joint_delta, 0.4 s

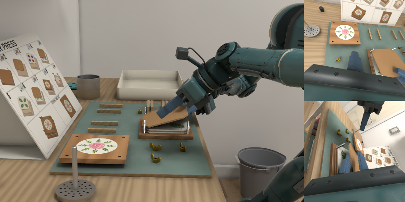R joints 24 37 -52 125 -160 31 -51, 435 12 80, 61 77 -22, 34 0 94, 22. L joints 91 58 -97 128 -138 61 69, 499 169 117, 72 -19 -67, -25 -97 0, 0. Torso joints 311. Base. Camera 530 1041 392, 0 -96 -27, -100 0 2

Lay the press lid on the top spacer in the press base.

R447484538525510521452534 L500500500500499500500501 B500500500
